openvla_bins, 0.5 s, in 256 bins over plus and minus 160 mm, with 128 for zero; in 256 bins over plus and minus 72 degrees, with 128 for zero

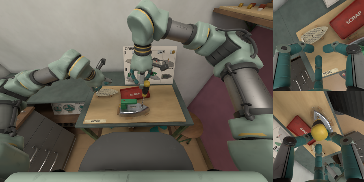R 22 -38 437, 0 67 74, -86 38 -34, 26, tips 0 -21 147, 18 11 147, -18 11 147. L -197 -42 532, 2 19 98, 100 -3 -2, 23, tips 0 20 133, 17 -10 133, -17 -10 132. Base. Camera 559, 0 -67 -75

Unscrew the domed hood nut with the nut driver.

128 128 128 128 128 128 104 128 115 128 140 134 128 117 134 128 128 128 128 128 128 128 43 128 128 128 128 128 128 128 128 128 128 128 128
